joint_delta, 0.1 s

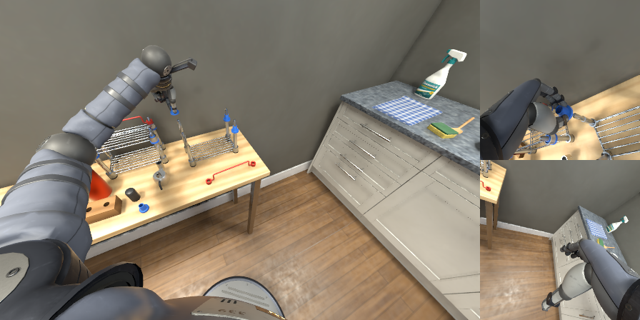R joints 104 110 -68 124 -78 85 -172, 331 -450 321, 0 0 -100, 99 14 0, 96, tips 15 -12 123, 21 106 124, 4 106 125, -13 107 122, -28 104 102. L joints 73 50 -50 85 39 -100 62, 635 417 243, 1 0 -100, -70 -72 -1, 13, tips 15 -33 124, 24 -60 125, 7 -61 125, -10 -43 56, -22 -42 51. Torso joints 725. Camera 128 18 576, 66 16 -74, 24 -97 0

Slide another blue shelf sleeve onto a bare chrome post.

L493497497503493507506488t501488497i499507498m500506497r500500500l501501500
